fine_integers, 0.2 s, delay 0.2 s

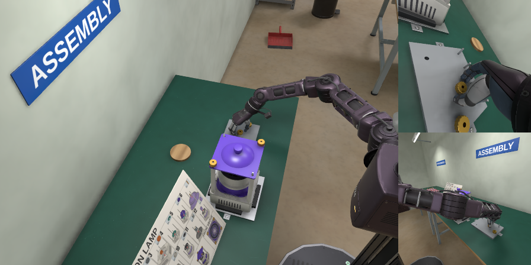R 549 -370 27, 0 0 -100, 80 60 0, 39, tips 12 13 104, 20 65 105, 6 66 105, -8 33 56, -18 33 50. Base. Camera 371 609 1124, 24 -62 -74, -95 -32 -3
54910,-37020,2708,-14011,-28083,9,3946,1247,1337,10429,2027,6520,10512,556,6566,10545,-809,3345,5577,-1791,3280,4990,0,0,0

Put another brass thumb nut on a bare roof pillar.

54903,-37035,2695,-14023,-28084,6,1620,1247,2537,10429,2028,5253,10513,556,5303,10547,-809,3344,5585,-1796,3283,4930,16,6,-1
